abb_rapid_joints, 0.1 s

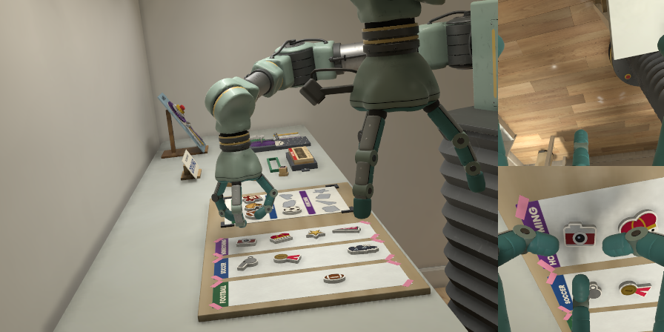R joints 89 39 -98 84 -120 98 72, 562 -251 878, -1 0 -100, -55 84 0, 44, tips 0 -30 133, 26 15 133, -26 15 132. L joints 111 44 -100 89 -114 117 -84, 530 274 1057, 0 0 -100, 0 -100 0, 142, tips 0 82 147, 71 -41 147, -71 -41 147. Torso joints 345. Base. Camera 893 867 1251, -29 -93 -22, -94 32 -11
T_ROB_R: MoveAbsJ [88.7,39.0,-97.6,83.9,-120.1,98.0,71.8], vmax, fine, tool0;
T_ROB_R: g_MoveTo 43.8;
T_ROB_R: Set_thumb [0.0,-30.3,132.7];
T_ROB_R: Set_index [25.6,14.9,132.5];
T_ROB_R: Set_middle [-25.9,14.7,132.5];
T_ROB_L: MoveAbsJ [110.6,43.8,-99.5,89.1,-114.5,116.6,-84.3], vmax, fine, tool0;
T_ROB_L: g_MoveTo 142.1;
T_ROB_L: Set_thumb [0.0,82.0,146.6];
T_ROB_L: Set_index [71.1,-41.1,146.5];
T_ROB_L: Set_middle [-71.1,-41.1,146.5];
Set_torso [344.8];
Set_base [0.0,0.0,0.0];

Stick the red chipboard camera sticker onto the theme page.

T_ROB_R: MoveAbsJ [88.4,39.0,-97.6,83.8,-120.2,97.6,71.9], vmax, fine, tool0;
T_ROB_R: g_MoveTo 43.9;
T_ROB_R: Set_index [25.8,15.1,132.6];
T_ROB_R: Set_middle [-26.1,15.0,132.2];
